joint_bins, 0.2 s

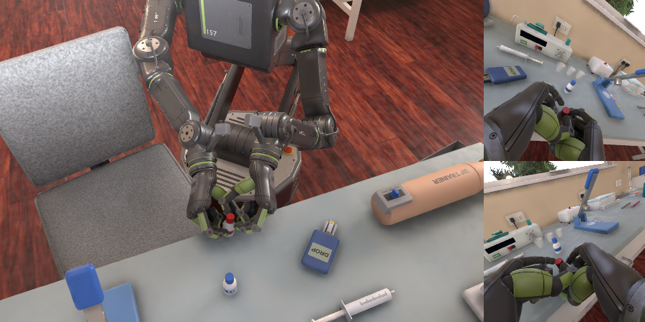R joints 83 -19 -90 35 -145 24 -67, 662 283 16, 22 81 -54, 97 -16 17, 8, tips 17 30 106, 18 62 108, 6 45 63, -10 43 56, -22 42 51. L joints 39 24 -10 101 10 -71 95, 661 275 45, 74 -49 -46, -52 -85 5, 12, tips 18 -28 106, 18 -66 108, 6 -43 71, -10 -40 62, -21 -39 57. Torso joints 174. Camera 1031 474 720, -59 -27 -76, -41 91 -1

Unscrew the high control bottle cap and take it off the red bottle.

128 128 128 128 128 128 128 0 128 128 128 128 128 128 128 128 128 128 128 128 128 128 128 128 128 128 128 128 128 128 43 128 128 128 128 128 128 128 128 128 128 128 128 128 128 128 128
